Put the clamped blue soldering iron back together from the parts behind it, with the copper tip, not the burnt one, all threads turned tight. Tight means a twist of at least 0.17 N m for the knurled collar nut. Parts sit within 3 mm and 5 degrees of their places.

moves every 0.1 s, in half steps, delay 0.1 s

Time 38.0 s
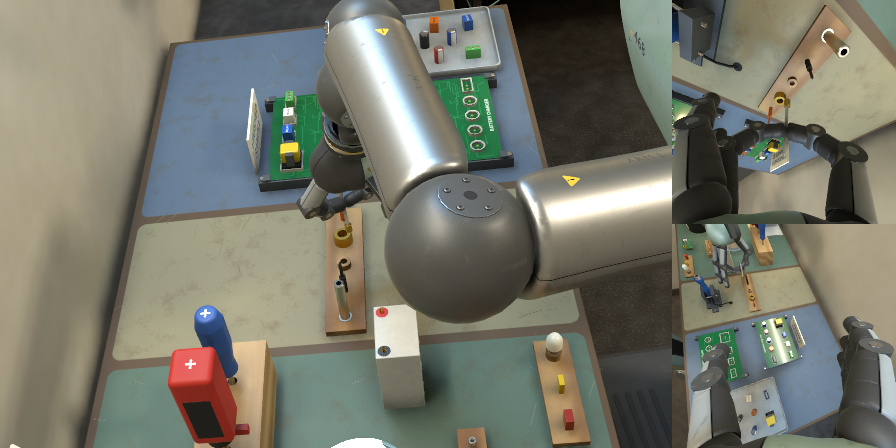C546 R474639527471567431404483524126t500425645i523574647m500574647r477574647e568613582 L482687437486595527411500454000t500511629i523422645m500495631r477422645e510611347

L569450499500536500500e522448488
L579458500500538500500e519462484
L581472499502538500500e516482485
L583482499502538500500e512490486
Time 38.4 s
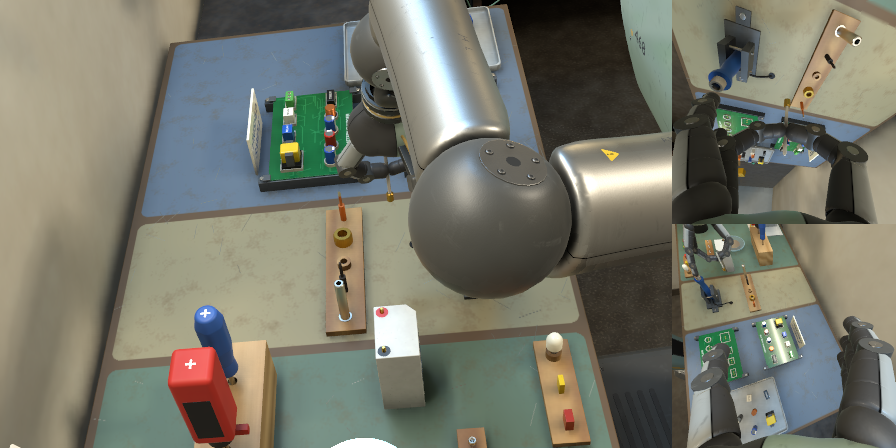C546 R474639527471567431404483524126t500425645i523574647m500574647r477574647e568613582 L497677437493595529402499481000t500511629i523422645m500495631r477422645e515601344

L577490500502534498500e508494488
L571494499502530500500e504500491
L555498500502522500500e501504496
L538498499502516500500e501502496
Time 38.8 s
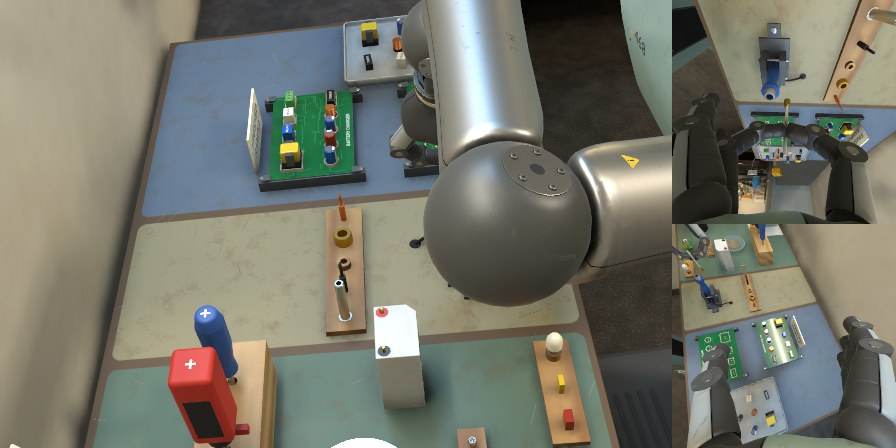C546 R474639527471567431404483524126t500425645i523574647m500574647r477574647e568613582 L513675437501595531400499505000t500511629i523422645m500495631r477422645e517599341

L522500498502510500500
L512500498502506498500
L506500499
L504498499500500500500
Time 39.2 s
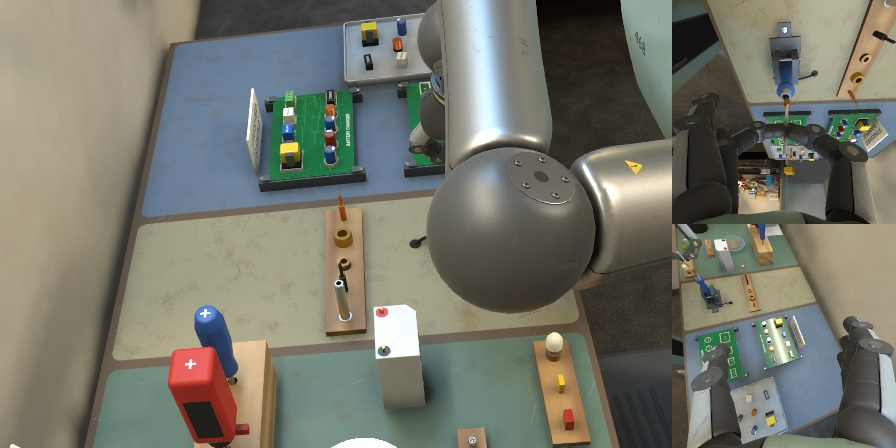C546 R474639527471567431404483524126t500425645i523574647m500574647r477574647e568613582 L517675437504595532401500512000t500511629i523422645m500495631r477422645e517600340

hold
hold
hold
L502500498502500500500
L501502496504500499500
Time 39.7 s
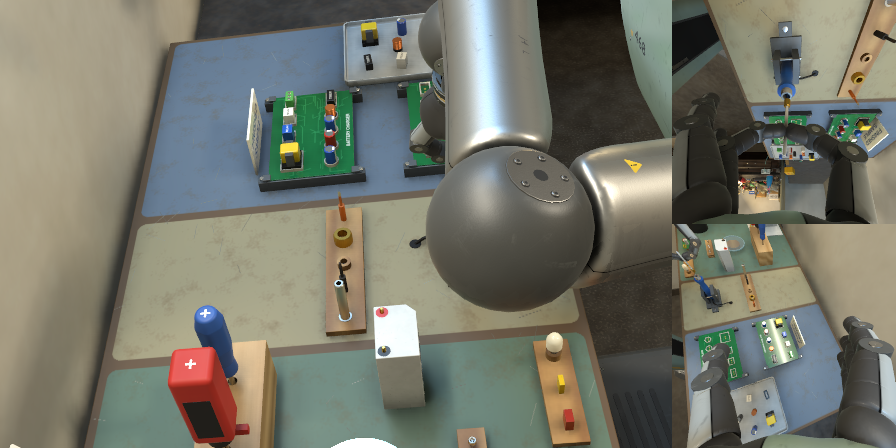C546 R474639527471567431404483524126t500425645i523574647m500574647r477574647e568613582 L517675438504595532401500512000t500511629i523422645m500495631r477422645e517600340

L501502496506500499500
L501502496508500499500
L501504496508500497500
L501504496508500497500
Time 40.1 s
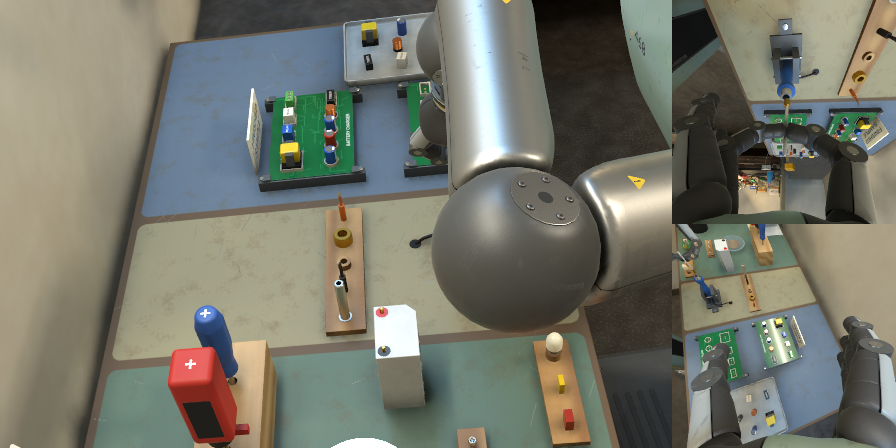C546 R474639526471567431404483524126t500425645i523574647m500574647r477574647e568613582 L517675437505593536401500512000t500511629i523422645m500495631r477422645e518602337

L502504498508500499500
L504504497506500499500
L504506497504500497500
L504508497
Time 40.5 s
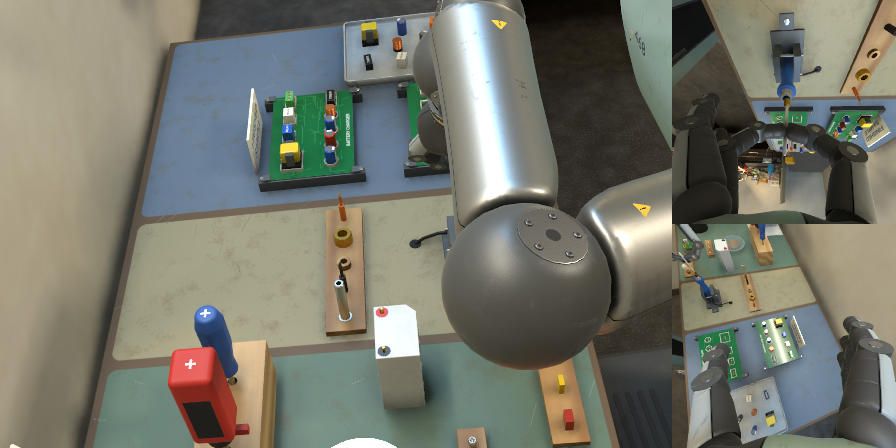C546 R474639526471567431404483524126t500425645i523574647m500574647r477574647e568613582 L517677437506591540401502512000t500511629i523422645m500495631r477422645e519606333

L502510498
L502510500
L504498497
hold
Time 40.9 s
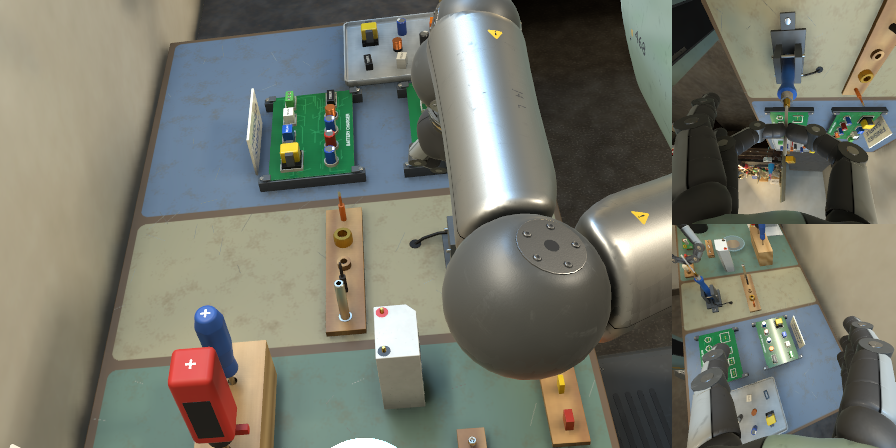C546 R474639527471567431404483524126t500425645i523574647m500574647r477574647e568613582 L517678437507591541401502512000t500511628i523422645m500495630r477422645e519607333

hold
hold
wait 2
L502496498t500496498i500501500m500507496r500501500
L502492498t500497499i500499499m500505498r500499499
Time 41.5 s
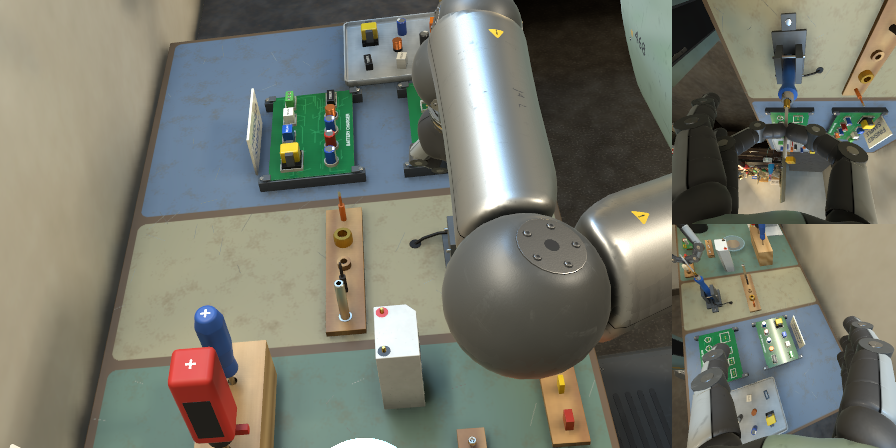C546 R474639527471567431404483524126t500425645i523574647m500574647r477574647e568613582 L517678437507591541401503512000t500511629i523422645m500495630r477422645e519607333

L502492498i500497498r500497498
L502494498i500495498r500495498
Li500495498r500495498
hold
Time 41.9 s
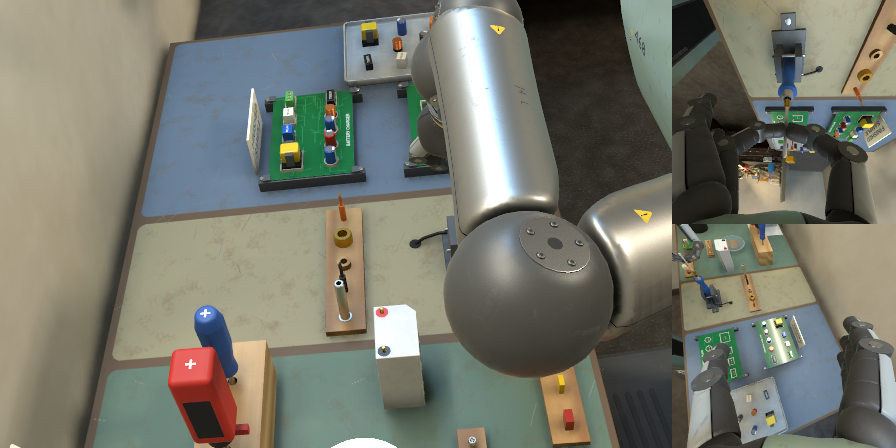C546 R474639527471567431404483524126t500425645i523574647m500574647r477574647e568613582 L517677437507591541401503512000t500511629i523419644m500495631r477419643e519607333

hold
L502500500502500502500
L504502499504500501500
L504504497506500501500
L503504495
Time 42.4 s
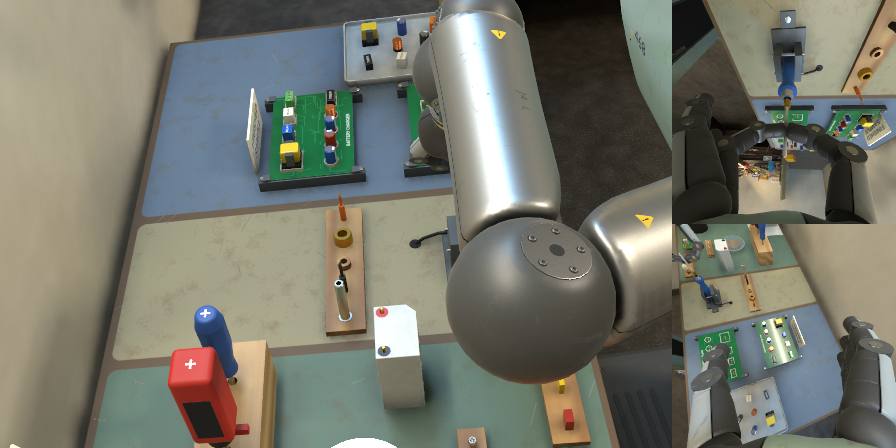C546 R474639527471567431404483524126t500425645i523574647m500574647r477574647e568613582 L517677437507590543401502512000t500511629i523417643m500495631r477417643e520607332

L502506498504500499500
L502508500502500500500
L502508500
L504510497t500496498i500499499r500499499
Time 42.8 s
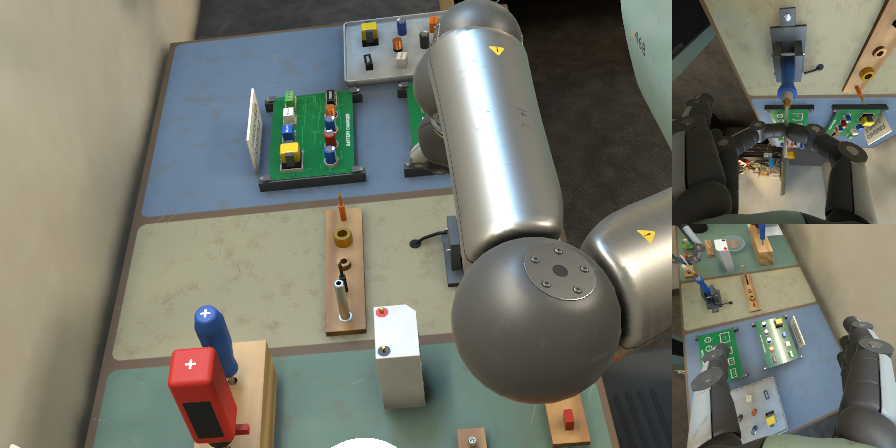C546 R474639526471567431404483524126t500425645i523574647m500574647r477574647e568613582 L517678437507589545401502512000t500511629i523417643m500495631r477417643e520610330

L502510498
L502508498
L502506498t500497498
hold
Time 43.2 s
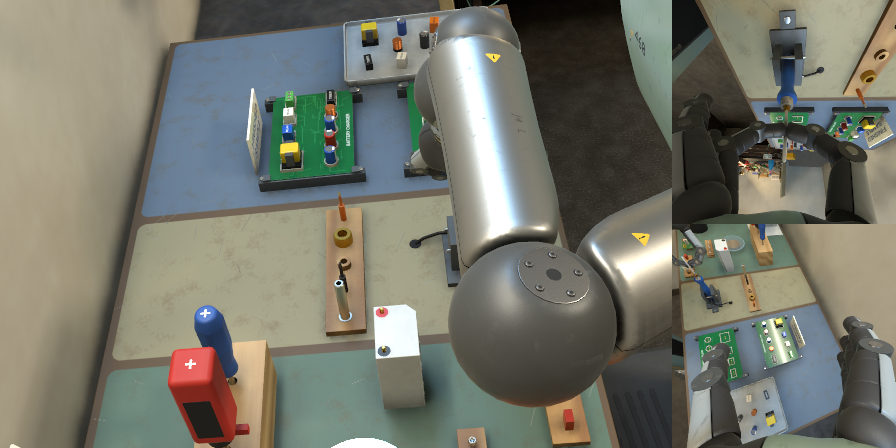C546 R474639526471567431404483524126t500425645i523574647m500574647r477574647e568613582 L517681437507589545401502512000t500510629i523416642m500495631r477416642e520611330

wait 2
Lt500495497m500508495
Lt500493496i500502501m500511493r500502501
Li500503502r500503502
L502500498i500504502r500504502
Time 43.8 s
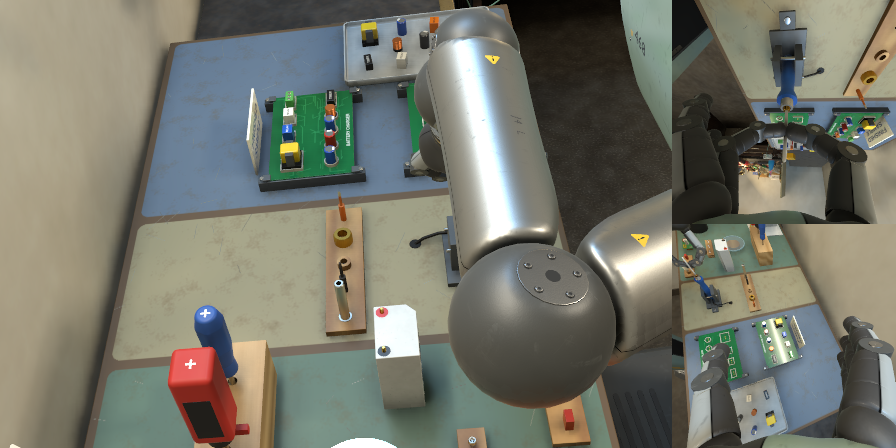C546 R474639527471567431404483524126t500425645i523574647m500574647r477574647e568613582 L517681437507589545401502512000t500510629i523417642m500495631r477417642e520611330

L502502498t500493495i500504502r500504502
L502504498
L502504498
L502506498
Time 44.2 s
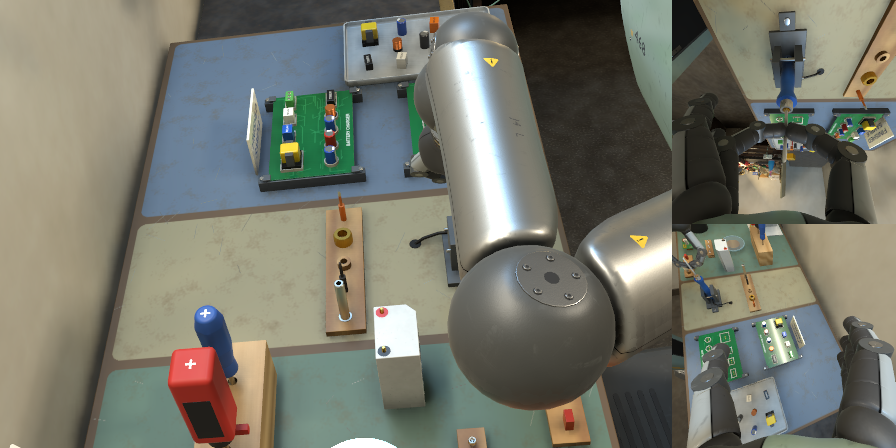C546 R474639527471567431404483524126t500425645i523574647m500574647r477574647e568613582 L517682437507589545401502512000t500510629i523421644m500495631r477421644e519612330

L502506498
Lt500491495i500501501m500514491r500501501
L502508498t500490493m500516489
Lt500488493m500518488
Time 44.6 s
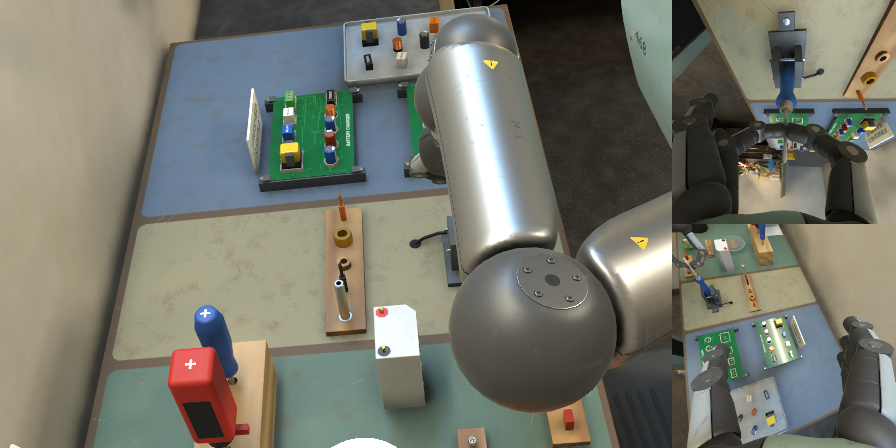C546 R474639527471567431404483524126t500425645i523574647m500574647r477574647e568613582 L517682437507589545401501512000t500510629i523421645m500495631r477421645e519612330

Lt500487492i500501500m500520486r500501500
Lt500486491m500522484
Lt500485490m500523483
hold
Lt500484489m500524481
Lt500484488
Lm500525480
L504510497
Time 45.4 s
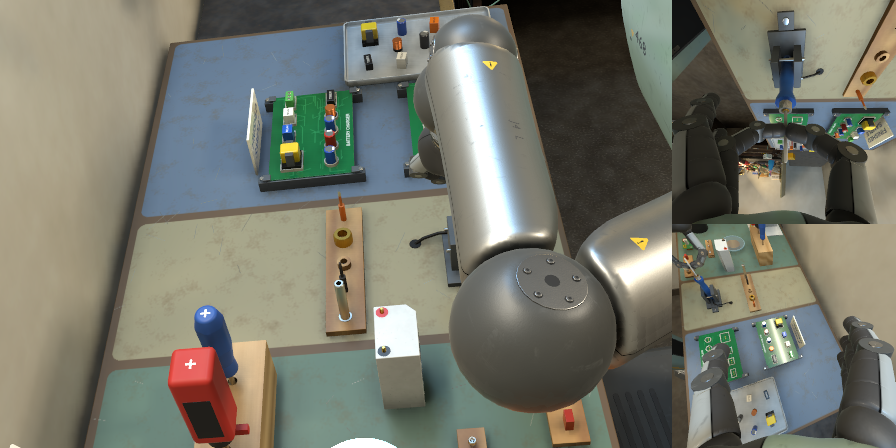C546 R474639527471567431404483524126t500425645i523574647m500574647r477574647e568613582 L517682437507589545401501512000t500510629i523422645m500495631r477422645e519612330

hold
L503512495
L503514495
L503516495
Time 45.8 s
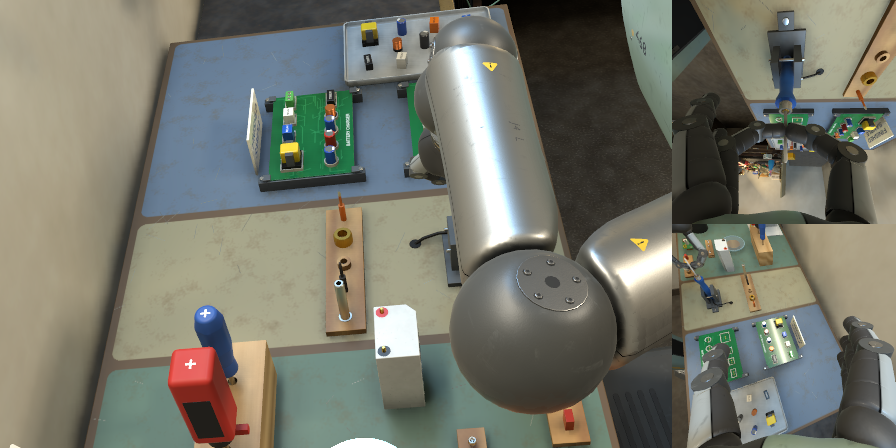C546 R474639527471567431404483524126t500425645i523574647m500574647r477574647e568613582 L517682437506589545401501512000t500510629i523422645m500495631r477422645e519612330

L501518496
L501520496
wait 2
L503516495
L503510495
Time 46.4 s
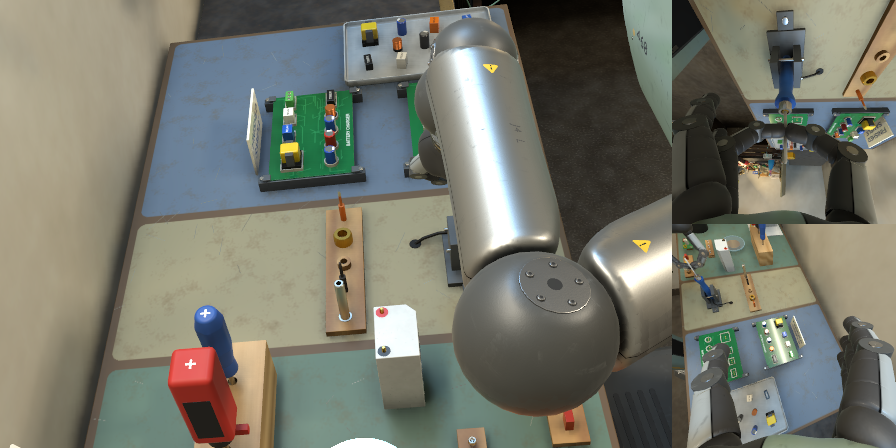C546 R474639527471567431404483524126t500425645i523574647m500574647r477574647e568613582 L517682437506589546401501512000t500510628i523422645m500494630r477422645e520613330

L504504497
L504500497
L504496497
L504492499
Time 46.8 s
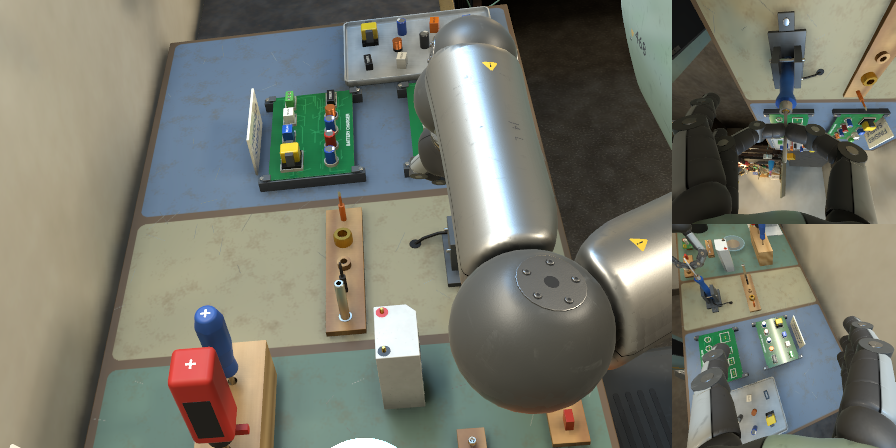C546 R474639527471567431404483524126t500425645i523574647m500574647r477574647e568613582 L517682437507589545401502512000t500510629i523422645m500495631r477422645e519612330

Lt500485489m500523481r500501500
Lt500484488m500524480
Lt500483487m500525478
hold
L504498499
